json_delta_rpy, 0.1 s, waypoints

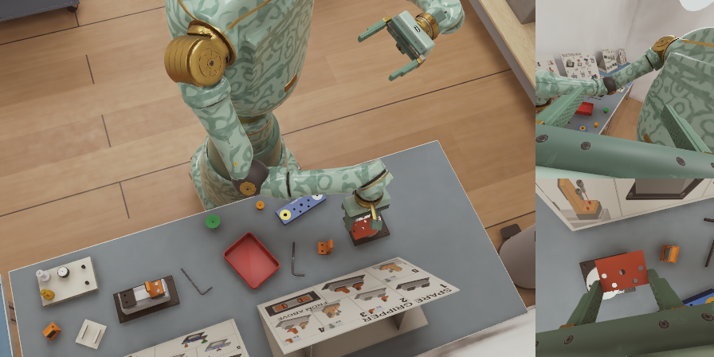R 502 -183 986, 16 -12 -98, -58 -81 0, 63. L 326 64 1300, -37 -93 -7, -93 36 9, 110. Base. Camera 487 -726 2288, -18 35 -92, 82 56 5

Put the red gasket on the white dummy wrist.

{"right": {"position": {"x": 6.5, "y": 45.3, "z": -16.7}, "rotation": {"roll": -0.3, "pitch": -0.1, "yaw": -0.9}, "grip": 0.54}, "left": {"position": {"x": 0.1, "y": 0.2, "z": 0.4}}, "base": {"forward": -0.1, "left": 0.2, "turn_left": 0.1}}
